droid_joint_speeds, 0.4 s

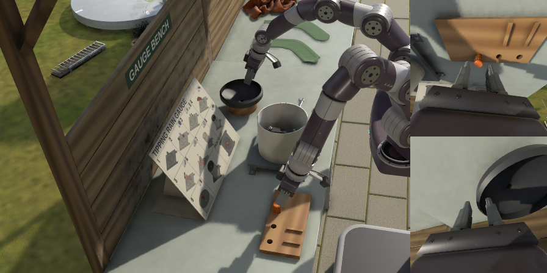R joints 8 43 23 61 0 33 0, 634 -273 88, 33 -5 -94, 15 99 0, 34. L joints 35 11 33 112 49 18 -93, 384 351 92, 31 -6 -95, 20 98 0, 36. Torso joints 715. Base. Camera 178 1436 1274, 29 -71 -64, -95 -29 -11

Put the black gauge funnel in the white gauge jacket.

[-0.01, 0.04, 0.01, -0.02, -0.03, -0.04, 0.03, 0.64, 0.00, 0.00, 0.00, 0.00, 0.00, 0.00, 0.00, 0.62, 0.000, 0.000, 0.000, 0.000]
